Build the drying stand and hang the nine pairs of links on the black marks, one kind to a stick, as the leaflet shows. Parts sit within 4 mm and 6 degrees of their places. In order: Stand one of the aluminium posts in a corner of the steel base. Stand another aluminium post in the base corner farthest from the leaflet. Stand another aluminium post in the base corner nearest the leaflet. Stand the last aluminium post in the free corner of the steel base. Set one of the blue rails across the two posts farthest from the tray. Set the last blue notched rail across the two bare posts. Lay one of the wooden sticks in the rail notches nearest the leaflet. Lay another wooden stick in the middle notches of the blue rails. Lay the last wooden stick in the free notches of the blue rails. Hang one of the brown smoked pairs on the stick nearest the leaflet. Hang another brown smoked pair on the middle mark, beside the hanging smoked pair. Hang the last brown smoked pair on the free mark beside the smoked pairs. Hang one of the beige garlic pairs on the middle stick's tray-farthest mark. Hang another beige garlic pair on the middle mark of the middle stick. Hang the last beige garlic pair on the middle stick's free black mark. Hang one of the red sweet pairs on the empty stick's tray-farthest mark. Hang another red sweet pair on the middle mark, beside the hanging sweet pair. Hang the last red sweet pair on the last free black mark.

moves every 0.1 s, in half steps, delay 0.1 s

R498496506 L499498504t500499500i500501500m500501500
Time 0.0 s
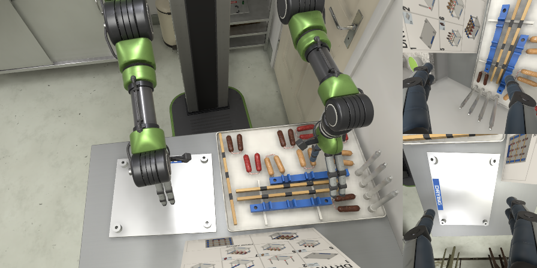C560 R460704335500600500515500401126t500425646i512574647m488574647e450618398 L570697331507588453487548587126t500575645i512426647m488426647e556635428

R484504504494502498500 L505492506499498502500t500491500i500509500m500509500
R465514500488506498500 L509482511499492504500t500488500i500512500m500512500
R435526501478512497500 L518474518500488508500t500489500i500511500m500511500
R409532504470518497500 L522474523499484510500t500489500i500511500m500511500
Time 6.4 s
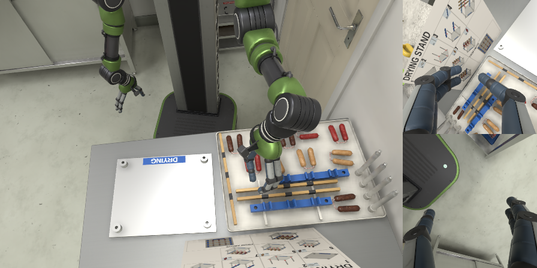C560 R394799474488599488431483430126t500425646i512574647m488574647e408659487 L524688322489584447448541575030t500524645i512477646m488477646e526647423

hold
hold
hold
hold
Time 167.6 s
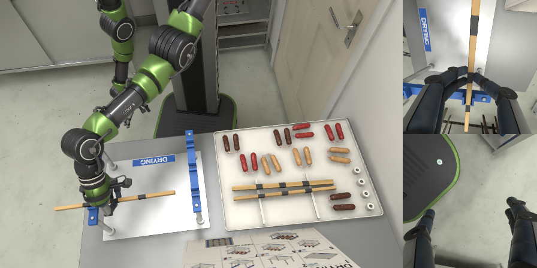C560 R394835474488599488431483429126t500425646i512574647m488574647e408695486 L423708319501600507508507401006t500512645i512489647m488490647e471647404

L502512502
L502512502
L502510502
L504508502
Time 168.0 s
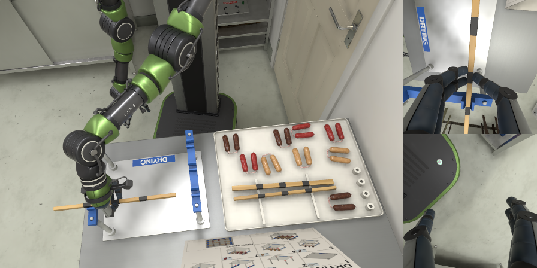C560 R394835474488599488431483429126t500425646i512574647m488574647e408695486 L423710319501600507508507401006t500512645i512489647m488490647e471647404

hold
hold
hold
L502480502500502496500
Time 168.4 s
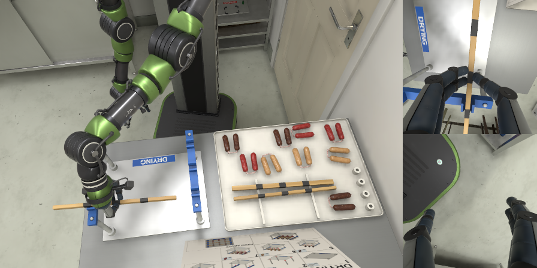C560 R394835474488599488431483429126t500425646i512574647m488574647e408695486 L423711319501600507508507401006t500512645i512489647m488490647e471647404

L502462504498502492500
L514450504498502488500
L530454508498502484500
L552468507
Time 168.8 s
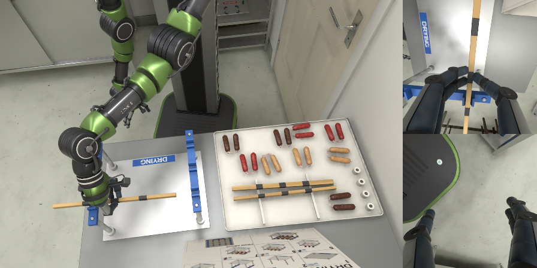C560 R394835474488599488431483429126t500425646i512574647m488574647e408695486 L424706319506600506507506400006t500512645i512490646m488490647e470646404

L568482509500500492500
L578494509
L576498509
L564498507m500508497
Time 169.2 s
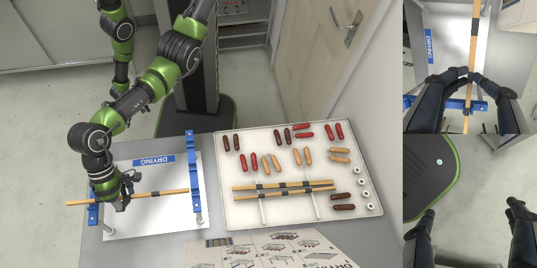C560 R394835474488599488431483429126t500425646i512574647m488574647e408695486 L435703321511599506508505400006t500512645i512490646m488490647e475654406

L548498508
L530498506
hold
hold
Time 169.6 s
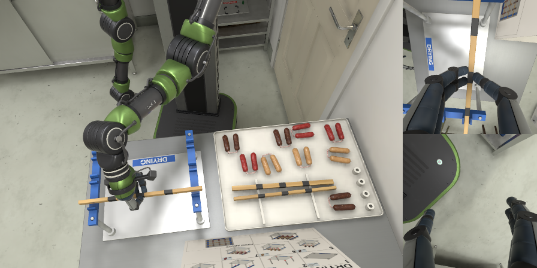C560 R394835474488599488431483429126t500425646i512574647m488574647e408695486 L443703321511599506508505400006t500513645i512490646m488490647e480660409

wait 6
L502500502
L502506502500500502500
L502510502498498504500
L502512502498498506500
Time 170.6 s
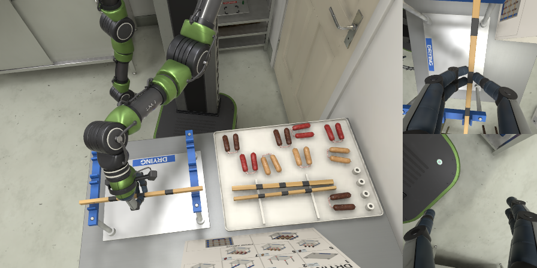C560 R394835474488599488431483429126t500425646i512574647m488574647e408695486 L443703322511599506508505400006t500513645i512490646m488490647e481660409

L502512502
L502512502
L502514502
L502514502
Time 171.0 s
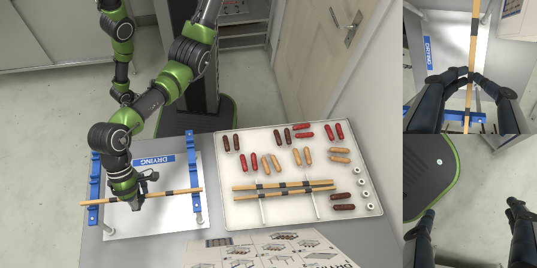C560 R394835474488599488431483429126t500425646i512574647m488574647e408695486 L443706321508600505508505400006t500513645i512490646m488490647e482662409

L502512502
L502512502
L502512502
L502512502
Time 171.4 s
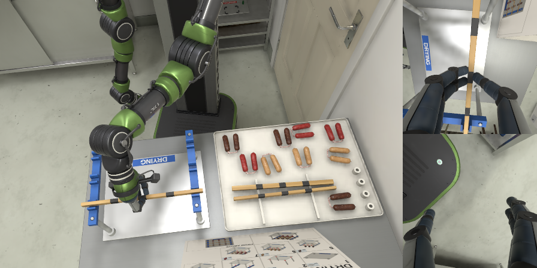C560 R394835474488599488431483429126t500425646i512574647m488574647e408695486 L443708321508600505508505400006t500513645i512490646m488490647e482662410

L502512502
L502508502
L502498502
hold
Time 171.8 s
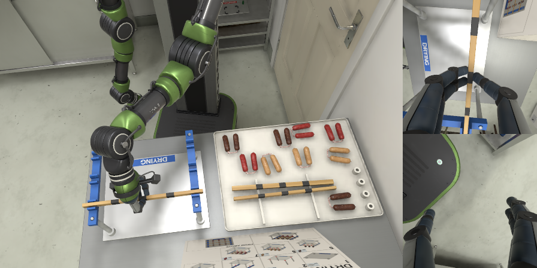C560 R394835474488599488431483429126t500425646i512574647m488574647e408694486 L443710321508600505508504400006t500512645i512490646m488490647e482662410

hold
hold
hold
hold
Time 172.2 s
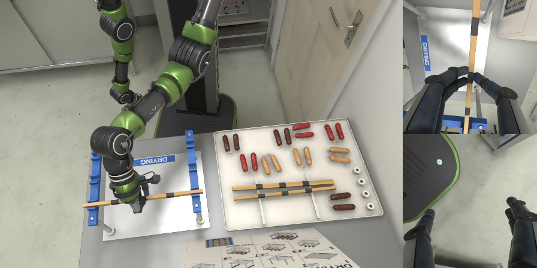C560 R394835474488599488431483429126t500425646i512574647m488574647e408695486 L443709321508600505508505400006t500513645i512490646m488490647e482662410

hold
hold
L502504502
L502508502
hold
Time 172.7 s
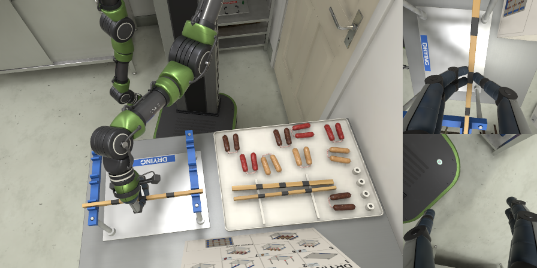C560 R394835474488599488431483429126t500425646i512574647m488574647e408695486 L443710321508600505508504400006t500513645i512490646m488490647e482662410

hold
L502500500
hold
hold
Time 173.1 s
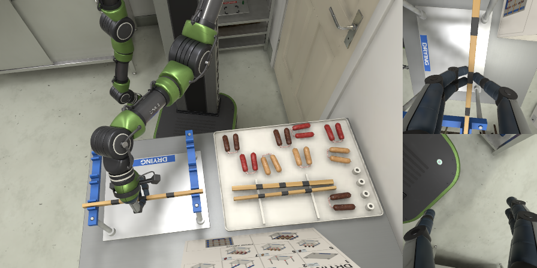C560 R394835474488599488431483429126t500425646i512574647m488574647e408694486 L443710321508600505508504400006t500513645i512490646m488490647e482662410

L502500502
hold
L502498502
hold
hold
